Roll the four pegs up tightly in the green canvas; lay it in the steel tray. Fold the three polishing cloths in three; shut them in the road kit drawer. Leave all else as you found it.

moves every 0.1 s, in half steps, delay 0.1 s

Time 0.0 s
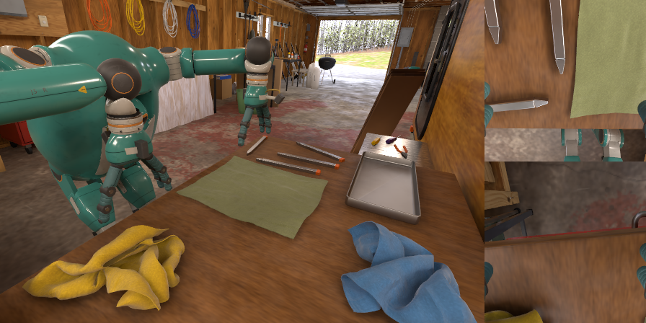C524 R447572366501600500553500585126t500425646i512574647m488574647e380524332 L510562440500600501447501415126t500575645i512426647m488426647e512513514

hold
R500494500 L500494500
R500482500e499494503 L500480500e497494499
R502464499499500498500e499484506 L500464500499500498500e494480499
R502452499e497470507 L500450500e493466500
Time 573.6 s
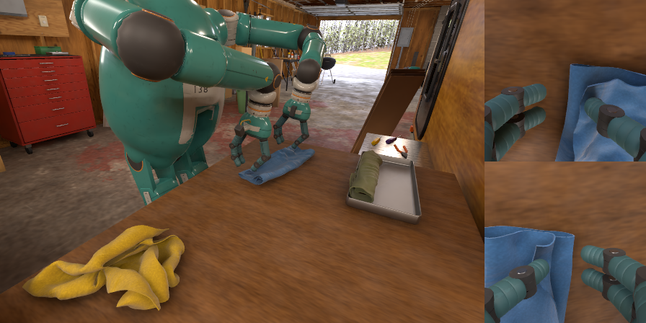C524 R505573415487599508416485553028t500477646i512522647m488522647e466501354 L539574461485598509583517447034t500526646i512475647m488475647e562493525

R499500507
hold
hold
hold
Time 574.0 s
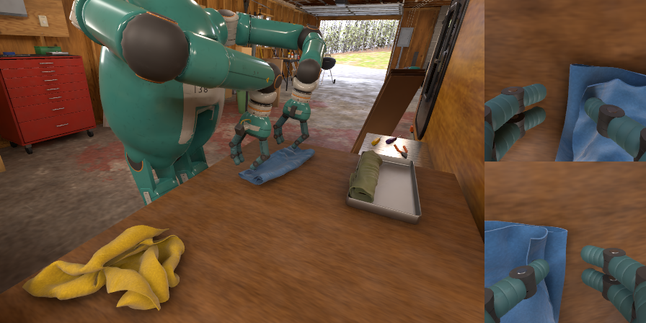C524 R505573417485598509417482552028t500477646i512522647m488522647e467502355 L539574461485598509583517447034t500526646i512475647m488475647e562493525

R505500507
R511500515
R516500522
R519500524
R519500524
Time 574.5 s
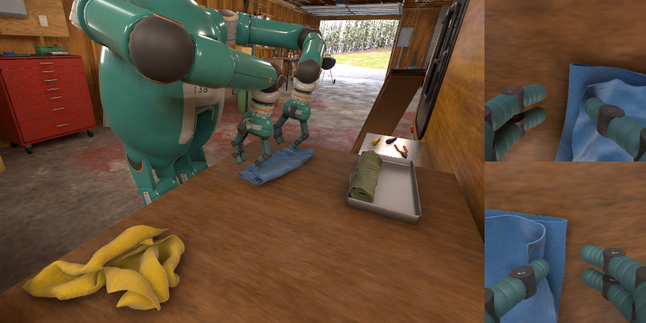C524 R507574420485598509417482552028t500477646i512522647m488522647e470502357 L539574461485598509583517447034t500526646i512475647m488475647e562493525

R518500523
R518500523
R518500521
R518500521
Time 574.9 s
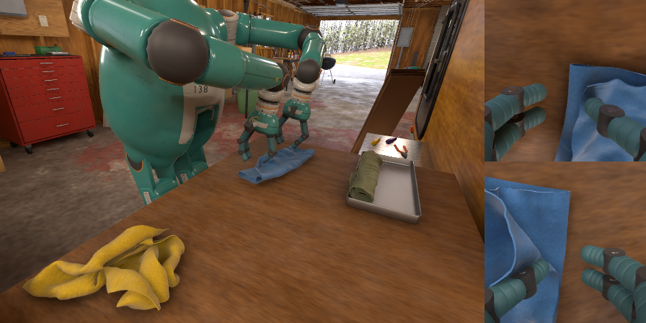C524 R511574425485598509417482553028t500477646i512522647m488522647e474503361 L539574461485598509583517447034t500526646i512475647m488475647e562493525

R517500519
R518500521
R519500520
R520498522
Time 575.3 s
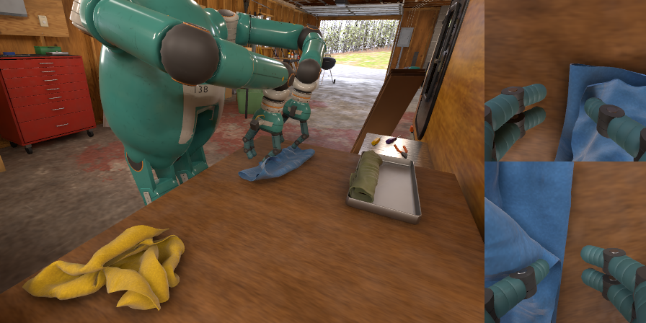C524 R514574429485598509417482553028t500477646i512522647m488522647e478504366 L539574461485598509583517447034t500526646i512475647m488475647e562493525

R521498524
R521500524
R521500524
R517500519
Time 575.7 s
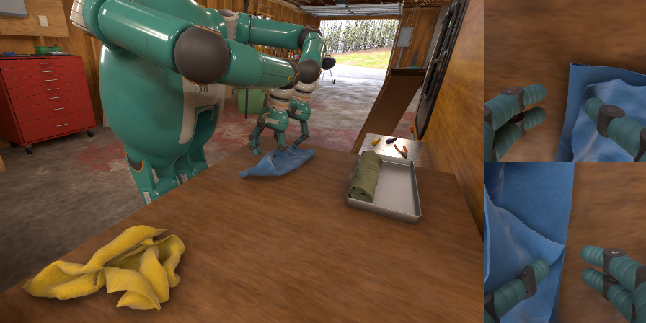C524 R519573434485598509417482552028t500477646i512522647m488522647e482504371 L539574461485598509583517447034t500526646i512475647m488475647e562493525

R512500512
R508500508
hold
hold
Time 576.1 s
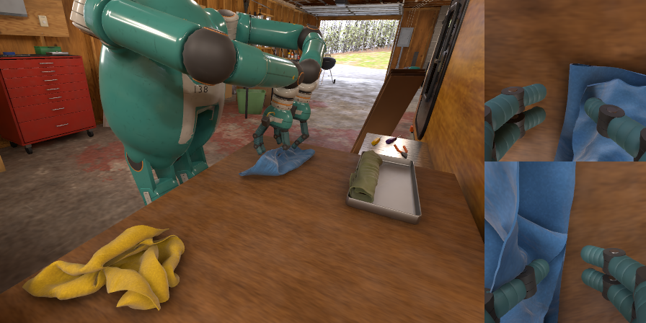C524 R522573437485598509417482552028t500477646i512522647m488522647e485505374 L539574461485598509583517447034t500526646i512475647m488475647e562493525

hold
R495500493
R487500486e490492482
R482500479
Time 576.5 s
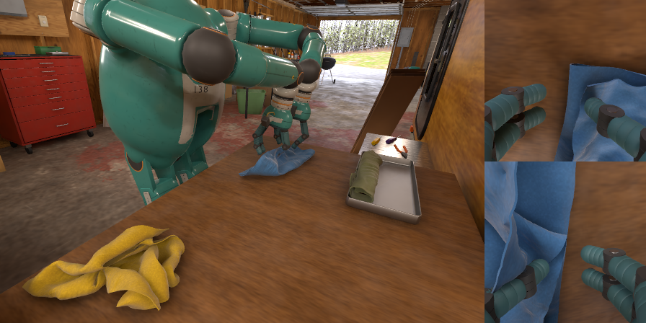C524 R521573437485598509417482552028t500477646i512522647m488522647e484505374 L540574461485598509583517447034t500526646i512475647m488475647e562493525

R480500478
R479502476
R478502474
R477500477
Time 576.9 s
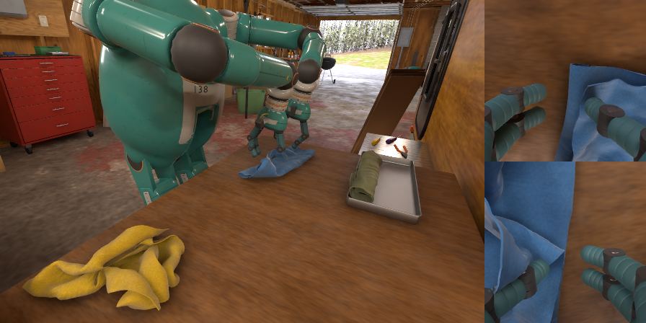C524 R517573431485598509417483553028t500477646i512522647m488522647e481504369 L539574461485598509583517447034t500526646i512475647m488475647e562493525

R480500478
R481500480
R481500480
R481502480
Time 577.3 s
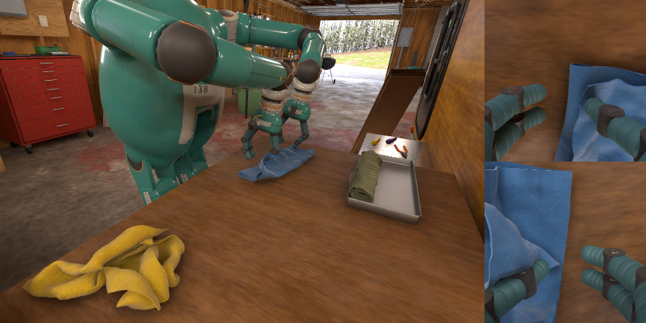C524 R513573427485598509417482552028t500477646i512522647m488522647e477503364 L539574461485598509583517447034t500526646i512475647m488475647e562493525

R481502480
R482500477
R480500478
R479500476
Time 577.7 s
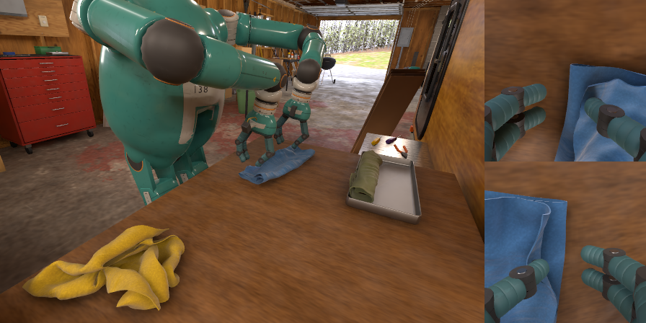C524 R508574422485598509417482553028t500477646i512522647m488522647e472503359 L539574461485598509583517447034t500526646i512475647m488475647e562493525

R478500474
R482500477
R487500484
R492500492
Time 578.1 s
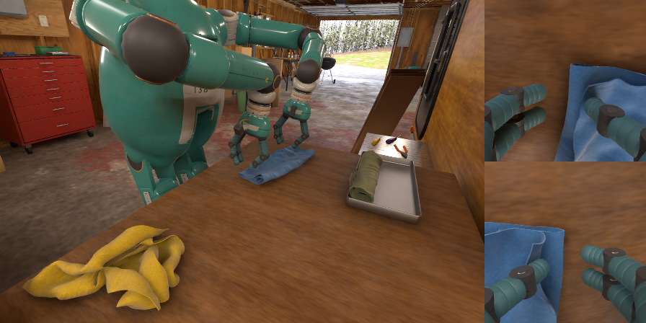C524 R504574418485598509417482552028t500477646i512522647m488522647e467502355 L539574461485598509583517447034t500526646i512475647m488475647e562493525

hold
hold
R493490505499500498500 L498492501499500498500
R488480507498500494500 L498484501498500494500
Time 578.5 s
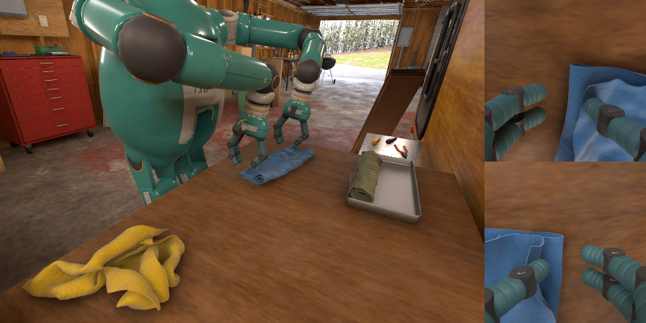C524 R503574417485598509417482552028t500477646i512522647m488522647e466502354 L539574461485598509583517447034t500526646i512475647m488475647e562493525

R489474505497500493500 L498478501495500493500
R496474502494500492500 L498476501494500492500
R501470497494500492500 L501472502494500492500e499474509
R504468494494500492500 L503468501494500492500
